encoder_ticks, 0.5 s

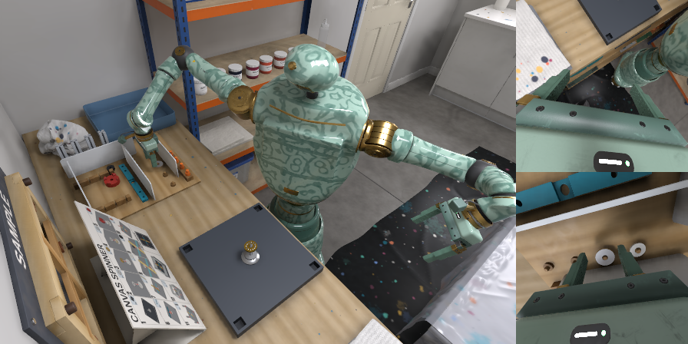R joints 57 116 -81 109 116 -66 39, 235 -597 59, -1 0 -100, -48 -88 1, 56. L joints -24 80 60 110 163 -122 -10, 360 411 274, 15 -54 -83, -96 -27 1, 110. Torso joints 289. Base. Camera 977 171 934, -68 -26 -68, -39 92 4
2694,3364,1125,3287,3368,1293,2490,56,1770,2957,2731,3304,3900,665,1936,110,289,0,0,2048

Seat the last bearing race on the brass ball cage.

2687,3368,1053,3318,3305,1386,2482,56,1770,2957,2732,3304,3900,665,1937,110,289,0,0,2048
